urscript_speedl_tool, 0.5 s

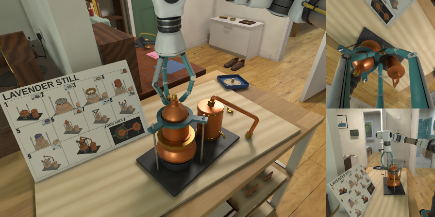R 5 343 532, -1 100 0, 71 0 71, 44, tips 0 -27 200, 29 7 199, -24 13 200. Base. Camera 1329, -4 58 81, 100 7 0

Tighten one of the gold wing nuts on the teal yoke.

speedl(in_tool([0.047, -0.023, 0.006, -0.01, 0.00, 0.82]), a=5)
rq_move(194)
set_thumb([0.000, 0.000, 0.000])
set_index([-0.003, 0.002, 0.001])
set_middle([0.000, 0.000, 0.000])
set_base([0.000, -0.001, 0.001])
